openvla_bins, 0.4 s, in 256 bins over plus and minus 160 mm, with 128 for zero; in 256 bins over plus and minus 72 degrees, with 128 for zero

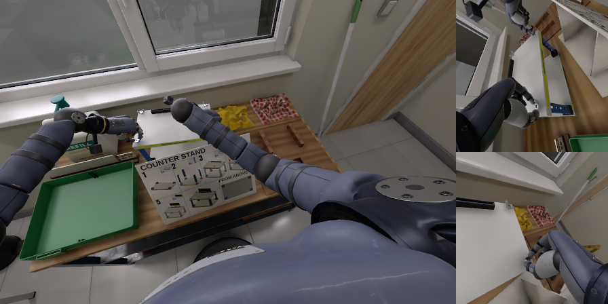R -80 -94 722, 0 54 84, 61 -67 43, 1, tips 15 35 123, 16 57 124, 6 44 72, -10 40 64, -21 39 58. L -377 -53 696, -13 37 92, -84 45 -30, 6, tips 14 -32 124, 15 -62 126, 6 -44 74, -10 -40 66, -21 -39 59. Base. Head -20 57. Camera 773, 0 -54 -84

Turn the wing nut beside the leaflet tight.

128 124 122 128 92 72 18 128 124 129 127 133 129 128 128 129 128 128 129 128 128 129 128 123 122 123 99 68 19 129 128 127 128 128 128 128 128 128 128 128 128 128 128 128 128 128 128 128 128
